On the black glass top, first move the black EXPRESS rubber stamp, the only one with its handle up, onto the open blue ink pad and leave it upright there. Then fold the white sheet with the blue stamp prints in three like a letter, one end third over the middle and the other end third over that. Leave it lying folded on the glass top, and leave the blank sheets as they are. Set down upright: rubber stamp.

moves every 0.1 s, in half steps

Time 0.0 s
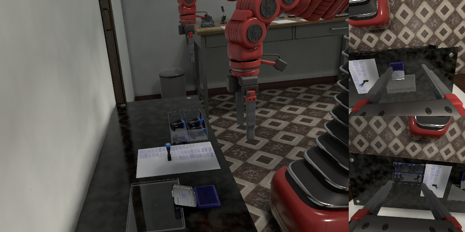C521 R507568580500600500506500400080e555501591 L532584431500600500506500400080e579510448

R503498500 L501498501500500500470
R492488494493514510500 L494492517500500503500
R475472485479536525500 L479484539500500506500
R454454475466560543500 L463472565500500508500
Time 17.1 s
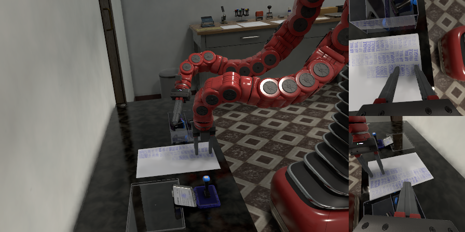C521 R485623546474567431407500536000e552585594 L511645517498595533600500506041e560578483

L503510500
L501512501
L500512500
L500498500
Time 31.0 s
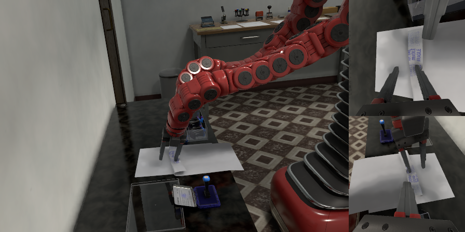C521 R490633526486577437402500522000e548583577 L477644509474592530597524511045e542567493

R534500504
R569500509 L501498501
R601500514 L503496500
R620502513 L503488500
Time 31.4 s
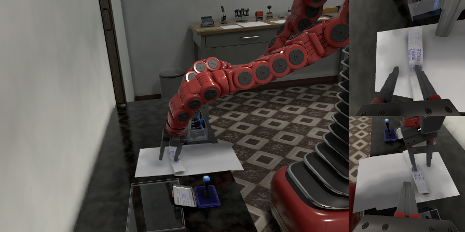C521 R498633527486577438403500522000e556588578 L477644509474592530597524511045e542567493

R620504511 L504468499
R614512508499496499500 L506448497
R600526502499492499500e574538518 L509440495
R588538497500486497500e559534519 L510442496501500504500
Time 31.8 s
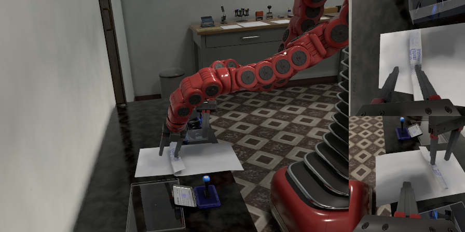C521 R515635528486577437402500522000e572597579 L477638508473591530596525511045e544567492

R565542493 L521454496507500513500e554522458
R545542493499490499500 L528460501511502526500e580544433
R527538494500494500500e514516503 L544472503515504536500e610566404
R514532495500496500500e508514500 L553478510517508544500e626576389
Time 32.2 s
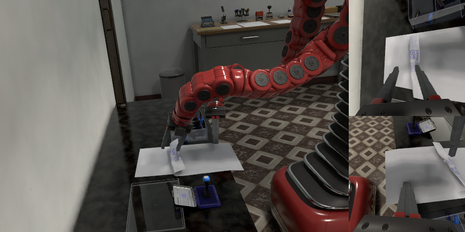C521 R524642527490577436401501516000e578601581 L480632507464587533593534512045e555572483

R506526497 L562488516518510549483
R501518499 L566498517515512551500
R500512500 L565504519510512554500
L560512514504512557500
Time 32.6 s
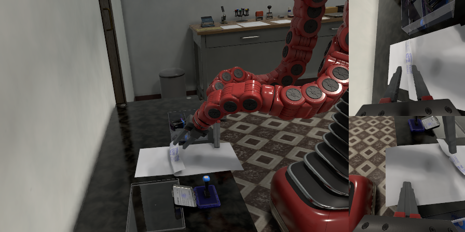C521 R524646526491577436401500515000e578602581 L489631509444572541581557510028e575583467

L555518512501512557500
L548520507500510552500
L538514505499508542500
L523510501499504528500
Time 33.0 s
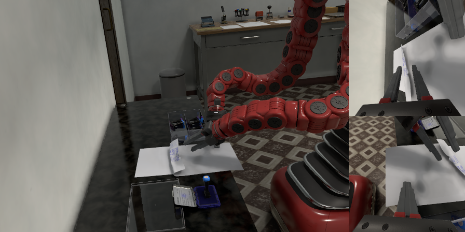C521 R524646526490576436401500515000e578602581 L497634511430555545563577505028e592593463

L511504498
hold
hold
hold
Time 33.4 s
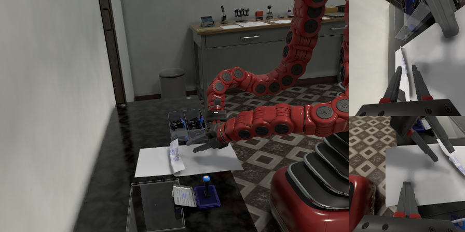C521 R524646526490576436401500515000e578602581 L499635511426550546558581505028e595595462

L492506494498500513500
L483514488498500524500
L474524481498500535500
L470528476496498539500
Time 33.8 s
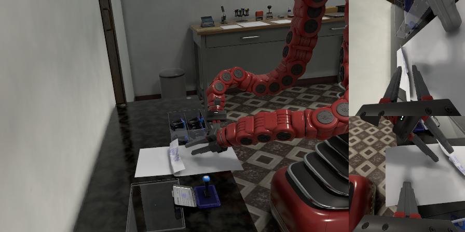C521 R524646526490576436401500515000e578602581 L497637510422543546550586504028e597600464

L464524479496498537500
L462518486496498528500
L458506499497500520500
L456502509
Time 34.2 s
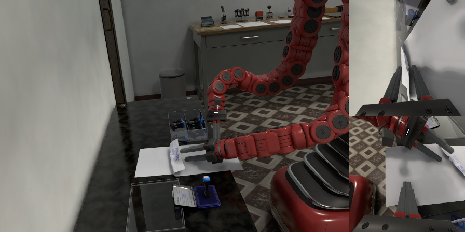C521 R524646526490576436401500515000e578602581 L490640507416530545535594504028e597611474

L456500520
L454500524
L458500526
L465500524
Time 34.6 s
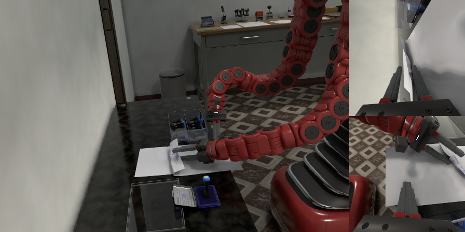C521 R524646526490576436401500515000e578602581 L483641510415528545533594503028e590611479

L477498516
L487498510
hold
L499498501499500499472
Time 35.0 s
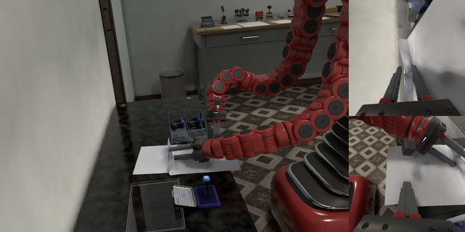C521 R524646526490576436401500515000e578602581 L480641512415528545533594503028e587610480

hold
L500498500500500500500
hold
hold
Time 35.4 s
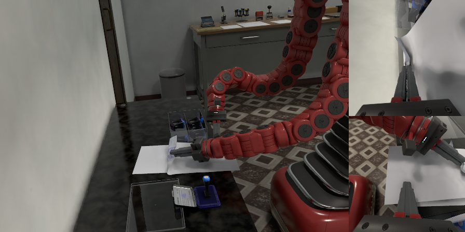C521 R524646526490576436401500515000e578602581 L480641512415529545534594503002e587610480

hold
hold
hold
hold
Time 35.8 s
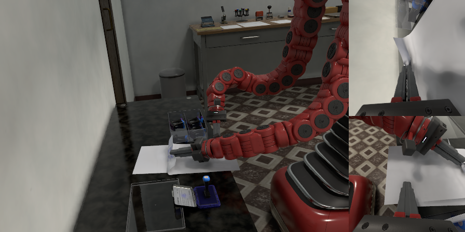C521 R524646526490576436401500515000e578602581 L480641512415529545533594503002e587610480

hold
L504496493
L506492486
L509486480
L511482479
